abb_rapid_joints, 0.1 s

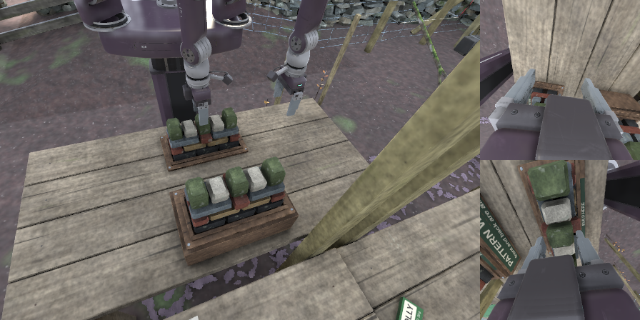R joints -49 46 10 122 1 2 131, 268 47 964, 0 1 -100, -99 -13 -1, 62. L joints 37 26 34 119 -7 1 67, 269 347 981, -1 -1 -100, 99 13 -1, 94. Torso joints 860. Base. Camera 877 -15 1513, -57 21 -79, 24 97 8
T_ROB_R: MoveAbsJ [-48.6,45.8,9.5,122.2,0.6,2.0,130.6], vmax, fine, tool0;
T_ROB_R: g_MoveTo 62.0;
T_ROB_L: MoveAbsJ [36.8,26.0,34.2,119.1,-6.7,1.3,67.2], vmax, fine, tool0;
T_ROB_L: g_MoveTo 94.0;
Set_torso [860.5];
Set_base [0.0,0.0,0.0];

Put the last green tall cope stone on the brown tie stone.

T_ROB_R: MoveAbsJ [-44.3,38.7,8.8,127.5,1.6,4.7,125.3], vmax, fine, tool0;
T_ROB_L: MoveAbsJ [36.6,25.0,35.4,118.4,-7.5,1.7,68.1], vmax, fine, tool0;
Set_base [0.0,-0.1,0.0];
